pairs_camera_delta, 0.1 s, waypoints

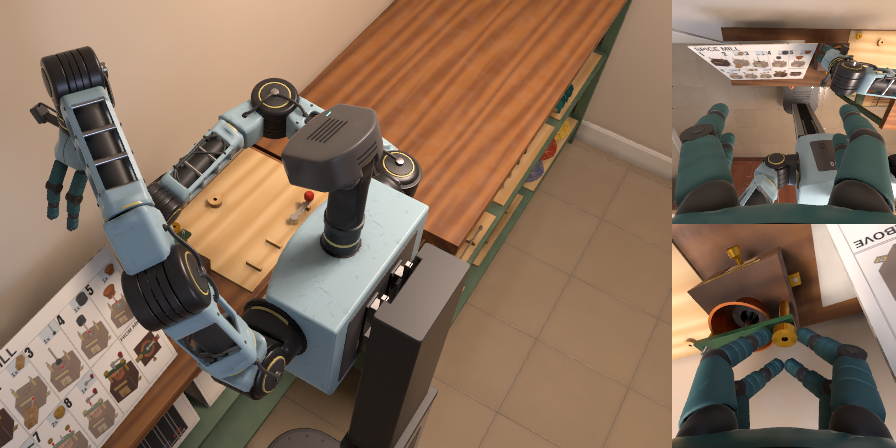R -383 64 1752, -29 43 85, -75 45 -48, 24, tips 18 -20 130, 19 20 131, -19 8 127, -19 -8 127. L -366 -52 1307, -9 65 76, 51 -62 59, 112, tips 19 66 131, 19 -66 131, -19 -66 131, -19 66 131. Base. Camera 1572, 9 -65 -76

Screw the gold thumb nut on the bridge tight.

R: position x=-4 y=+4 z=-4 rotation rx=+2.2 ry=-21.6 rz=-23.5 grip=+4 thumb thumb_x=+0 thumb_y=-3 thumb_z=+0 index index_x=+0 index_y=+1 index_z=+0 middle middle_x=+0 middle_y=+2 middle_z=+0 ring ring_x=+0 ring_y=-2 ring_z=+0 | L: position x=+0 y=-1 z=+1 rotation rx=+0.0 ry=-0.1 rz=+0.0 | base forward=+1 left=+0 turn_left=+0.0
